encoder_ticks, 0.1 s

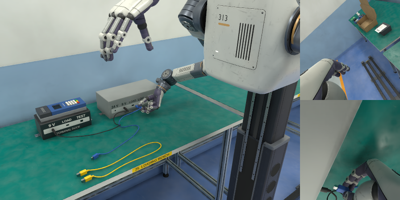R joints -49 7 58 83 100 -60 104, 91 -576 56, 98 -17 -14, -9 26 -96, 4, tips 14 37 124, 23 55 126, 7 56 125, -10 43 56, -22 42 51. L joints 116 14 -86 111 -99 95 -84, 449 -46 526, 0 0 -100, -100 0 0, 96, tips 15 12 123, 21 -106 124, 4 -106 125, -13 -107 122, -28 -104 102. Torso joints 858. Base. Camera 742 472 677, -51 -75 -43, -82 57 -1
1491,2127,2710,2993,3189,1365,3230,4,14,37,124,23,55,126,7,56,125,-10,43,56,-22,42,51,3372,2209,1072,3307,920,3129,1089,96,15,12,123,21,-106,124,4,-106,125,-13,-107,122,-28,-104,102,858,0,0,2048

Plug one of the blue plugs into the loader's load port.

1512,2163,2715,2932,3196,1355,3209,0,17,58,115,21,43,121,6,47,121,-10,43,56,-21,41,52,3372,2211,1072,3309,920,3129,1089,96,15,12,123,21,-106,124,4,-106,125,-13,-107,122,-28,-104,102,858,0,0,2048
